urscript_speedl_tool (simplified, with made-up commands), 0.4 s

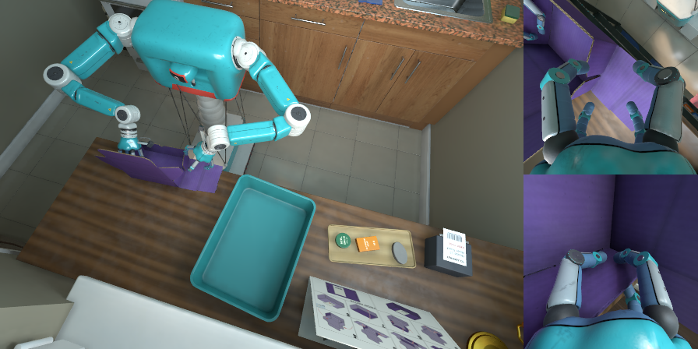R -542 952 470, -12 69 -71, -75 -54 -40, 14, tips 0 -17 121, 15 0 121, 0 10 120, -8 0 120. L -260 915 479, -55 84 2, 36 21 91, 81, tips 0 47 123, 46 0 123, 0 -47 123, -46 0 123. Base. Camera 991, 1 91 41, 100 -1 0

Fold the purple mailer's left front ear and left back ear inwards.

right: speedl(in_tool([0.000, 0.000, 0.000, 0.00, 0.00, 0.00]), a=5)
right: rq_move(255)
right: set_thumb([0.000, 0.000, 0.000])
right: set_index([-0.002, 0.000, 0.000])
right: set_middle([0.000, 0.000, 0.000])
right: set_ring([0.000, 0.000, 0.000])
left: speedl(in_tool([-0.021, 0.043, -0.014, 0.19, -0.09, 0.66]), a=5)
left: rq_move(92)
left: set_thumb([0.000, 0.000, 0.000])
left: set_index([0.000, 0.000, 0.000])
left: set_middle([0.000, 0.000, 0.000])
left: set_ring([0.000, 0.000, 0.000])
set_base([0.000, 0.000, 0.000])
